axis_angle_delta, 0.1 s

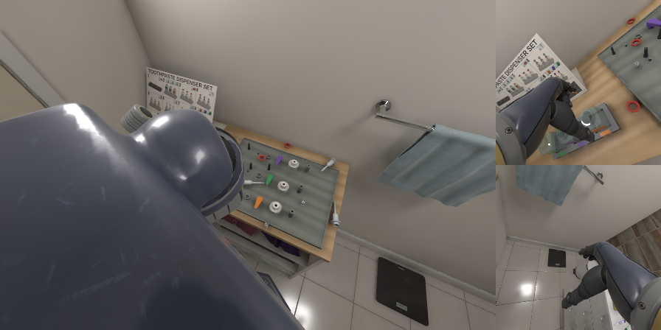R 412 -360 290, 0 0 -100, 100 9 0, 96, tips 15 -12 123, 21 106 124, 4 106 125, -13 107 122, -28 104 102. L 132 637 161, 1 0 -100, -86 -51 -1, 68, tips 15 10 124, 15 -104 124, 6 -44 75, -10 -40 66, -22 -39 60. Base. Head 58 53. Camera 71 63 720, 32 50 -80, 85 -53 0

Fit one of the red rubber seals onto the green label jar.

right position: 0.0 0.0 0.0
left position: 2.7 -0.8 0.8; rotation: 0.41 0.27 -0.87 4.6; gripper: 4.9; thumb: 0.0 -1.4 -0.1; index: 0.0 1.2 0.1; middle: 0.0 0.0 0.0; ring: 0.0 0.0 0.0; little: 0.0 0.0 0.0
base: 0.0 0.0 0.0
head: -0.1 0.0
